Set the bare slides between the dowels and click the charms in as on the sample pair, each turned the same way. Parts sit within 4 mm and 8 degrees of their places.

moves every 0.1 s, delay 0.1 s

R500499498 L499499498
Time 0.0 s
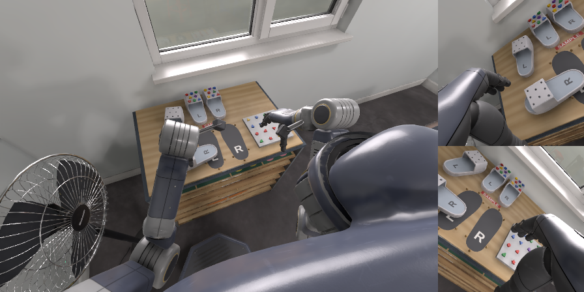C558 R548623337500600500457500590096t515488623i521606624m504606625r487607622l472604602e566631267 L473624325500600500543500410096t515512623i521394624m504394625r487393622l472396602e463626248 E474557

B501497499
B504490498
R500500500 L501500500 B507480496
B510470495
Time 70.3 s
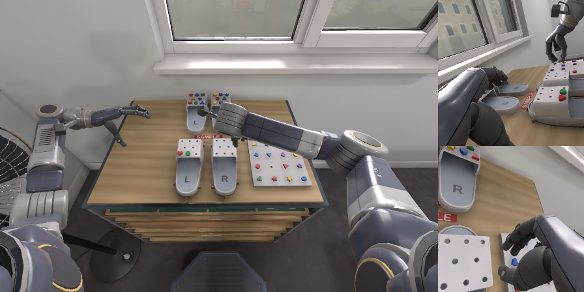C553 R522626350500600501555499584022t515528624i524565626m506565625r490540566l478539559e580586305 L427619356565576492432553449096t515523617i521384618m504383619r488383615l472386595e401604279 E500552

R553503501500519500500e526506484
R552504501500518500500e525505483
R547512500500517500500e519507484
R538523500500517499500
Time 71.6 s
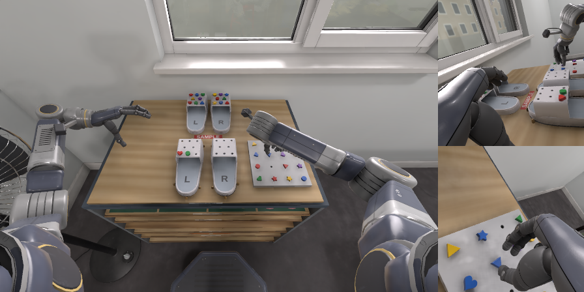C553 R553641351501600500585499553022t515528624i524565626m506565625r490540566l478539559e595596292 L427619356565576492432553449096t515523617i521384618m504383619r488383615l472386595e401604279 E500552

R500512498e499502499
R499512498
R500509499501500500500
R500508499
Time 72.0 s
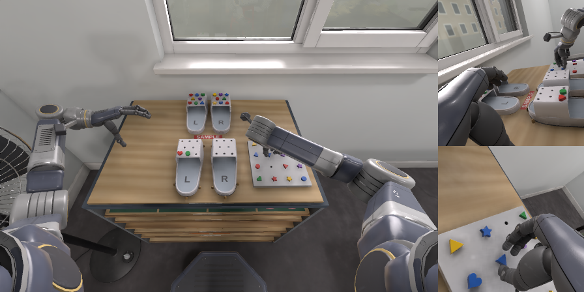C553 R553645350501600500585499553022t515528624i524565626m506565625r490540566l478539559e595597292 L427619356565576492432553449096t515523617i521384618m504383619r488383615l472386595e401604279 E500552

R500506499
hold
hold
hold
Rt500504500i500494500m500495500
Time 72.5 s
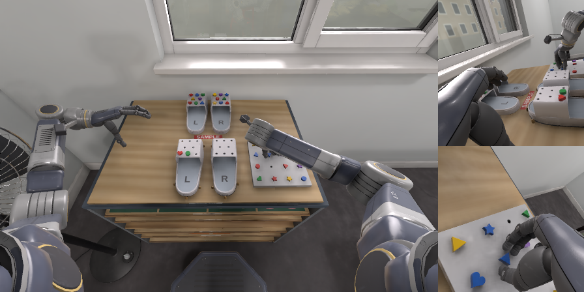C553 R553647351501600501585499553021t515529624i524565626m506565625r490540566l478539559e594598291 L427619356565576492432553449096t515523617i521384618m504383619r488383615l472386595e401604279 E500552

hold
Ri500494500m500495500
Rt501505500i500494500m500495500
Rt501505500i500494500m500495500
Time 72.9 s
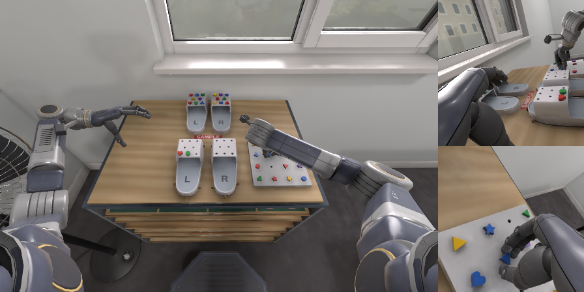C553 R553647351501600501585499553014t514530625i524559626m506560625r490540566l478539559e594598291 L427619356565576492432553449096t515523617i521384618m504383619r488383615l472386595e401604279 E500552

Rt501506500i500494500m500495500
Rt500507500i499494500m500495500
Rt500507499m500497500 L501499499
Rt500504499i499497499m500499500
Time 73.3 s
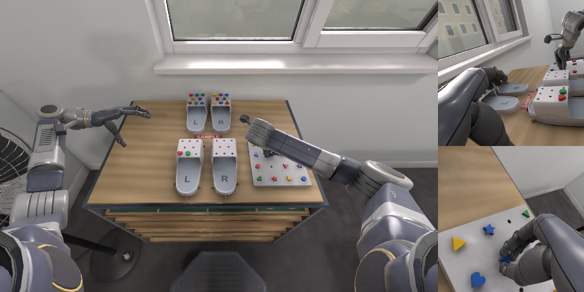C553 R553647351501600501585499553006t515534625i524554627m506555626r490540566l478539559e594598291 L427619356565576492432553449096t515523617i521384618m504383619r488383615l472386595e401604279 E500552

R501502499t501506498i499496498m500498498r500500498l501500499
R501500499l501500498
R501495498i500499499r500500497
R501493498l500501498
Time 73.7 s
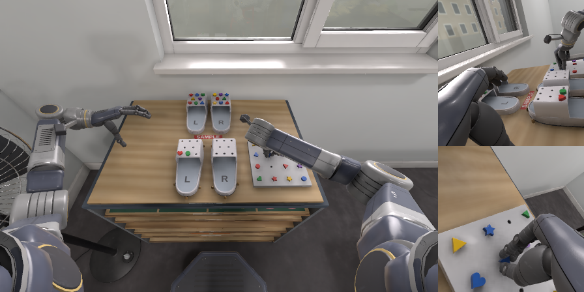C553 R553647351501600501585499553004t514533625i524551626m506554625r491540565l479539558e594598291 L427619356565576492432553449096t515523617i521384618m504383619r488383615l472386595e401604279 E500552

hold
hold
Rm500499500r499501499
hold
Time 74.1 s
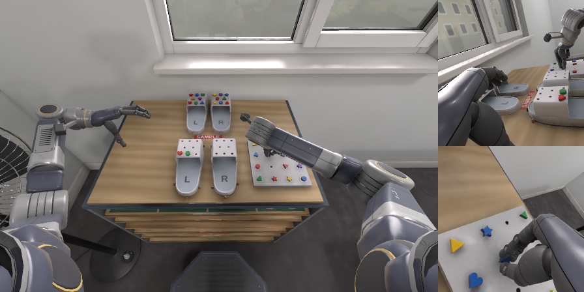C553 R553645350501600501585499553004t514533625i524551626m506554625r491540563l479540557e594597291 L427619356565576492432553449096t515523617i521384618m504383619r488383615l472386595e401604279 E500552

R500497499
R500492499
R500485499
R501478499
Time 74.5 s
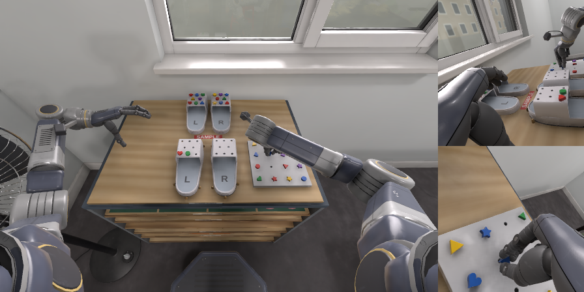C553 R553643350501600501585499553004t514533625i524551626m506554625r490541562l479540556e594597292 L427619356565576492432553449096t515523617i521384618m504383619r488383615l472386595e401604279 E500552

R498471499500496500500e503485507
R493465499500489500500e505480508
R484466498500484500500e502482509
R473475496500483500500e494487511
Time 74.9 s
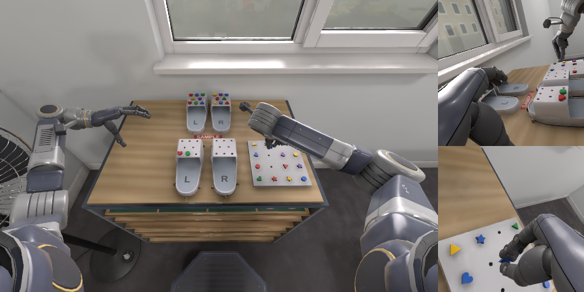C553 R550630350501600501579498562004t514533625i524551626m506554625r490541562l479540556e596591294 L427619356565576492432553449096t515523617i521384618m504383619r488383615l472386595e401604279 E500552

R463485495500483500500e488491513
R459493495500483500500e483495514
R458498495500483500500e482497513
R458499494500482500500e481497512
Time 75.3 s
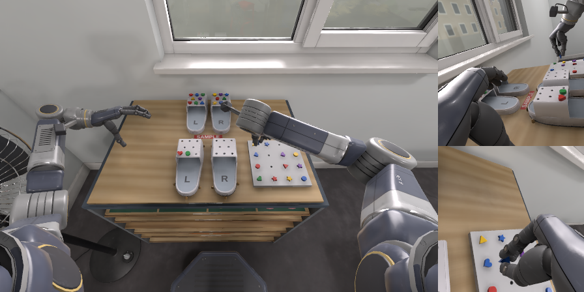C553 R534624349501600501560499580004t514533625i524551626m506554625r490541562l479540556e592586300 L427619356565576492432553449096t515523617i521384618m504383619r488383615l472386595e401604279 E500552

R458499494500482500500e481498511
R459500494500483501500e480497511
R459499495500483501500
R459499495500483500500
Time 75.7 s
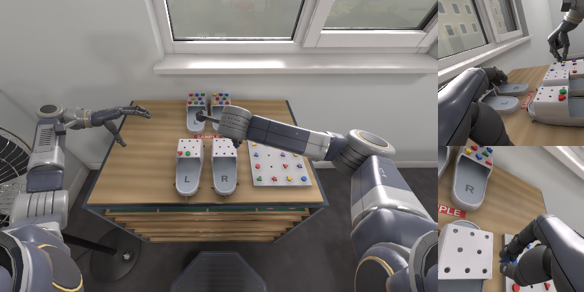C553 R516624347501600501537499593004t514533625i524551626m506554625r490541562l479540556e583585305 L427619356565576492432553449096t515523617i521384618m504383619r488383615l472386595e401604279 E500552

R458499495500483500500
R458499495501483501500e479495508
R459499495501484501500e479494508
R460499494500485501500e477496507
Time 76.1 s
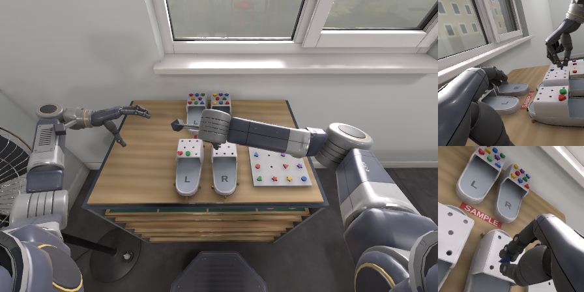C553 R497624345501600502512498599004t514533625i524551626m506554625r490541562l479540556e573584309 L427619356565576492432553449096t515523617i521384618m504383619r488383615l472386595e401604279 E500552

R464501495500489501500e476498505
R471502496
R480505496
R488508497
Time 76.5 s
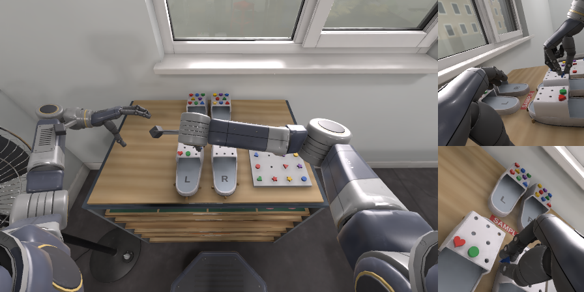C553 R482625343500600502499498600004t514533625i524551626m506554625r490541562l479540556e563582311 L427619356565576492432553449096t515523617i521384618m504383619r488383615l472386595e401604279 E500552

R495507498500500500500
R499503499
hold
R501499499
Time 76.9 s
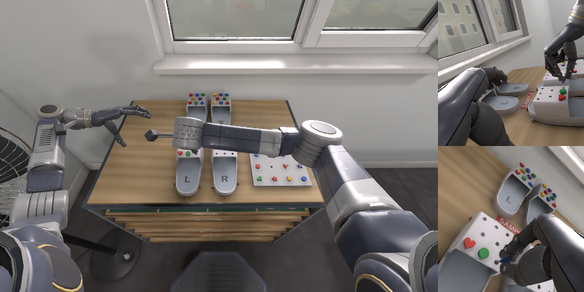C553 R480628343500600501500499600004t514533625i524551626m506554625r490541562l479540556e559584311 L427619356565576492432553449096t515523617i521384618m504383619r488383615l472386595e401604279 E500552

hold
R501502500499503500500
R501508501495509500500
R500511501495510500500
R500509500
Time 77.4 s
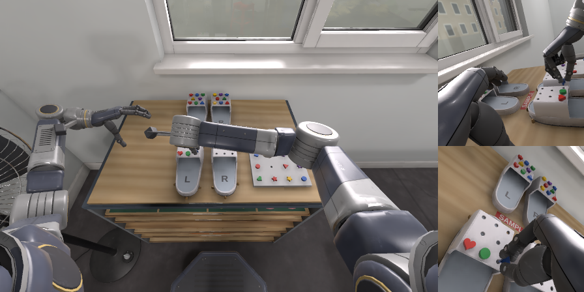C553 R480630343500600497508503600004t514533625i524551626m506554625r490541562l479540556e557584311 L427619356565576492432553449096t515523617i521384618m504383619r488383615l472386595e401604279 E500552

R501507499499501500500
R502506499
R502504499
R501502499
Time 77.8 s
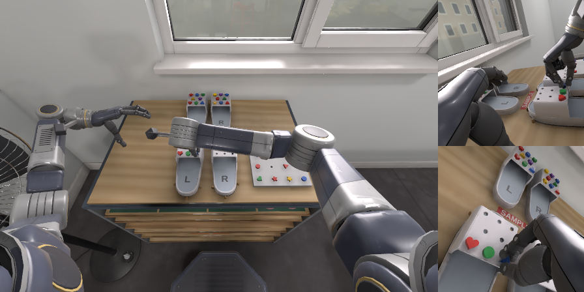C553 R480633343500600495510505599004t514533625i524551626m506554625r490541562l479540556e556586311 L427619356565576492432553449096t515523617i521384618m504383619r488383615l472386595e401604279 E500552

hold
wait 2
Rt501503499
Rt500499500m500499500
Rt500498500i500502501m500502500
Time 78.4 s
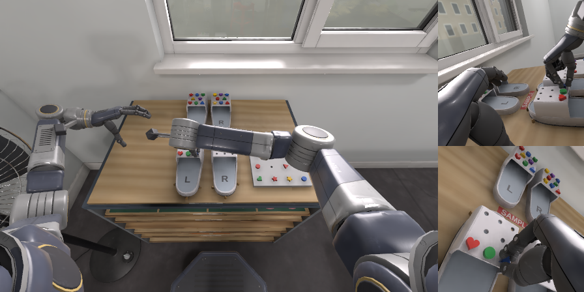C553 R480634343500600495510505599004t514534625i524551626m506555625r490541562l479540556e556587311 L427619356565576492432553449096t515523617i521384618m504383619r488383615l472386595e401604279 E500552

Rt500497500i500503501m500503500
Rt500497500i500505501m500505500
Rt501494500i500511500m500509500r500500501l500500501
R501499499i500513498m500510500r500500502
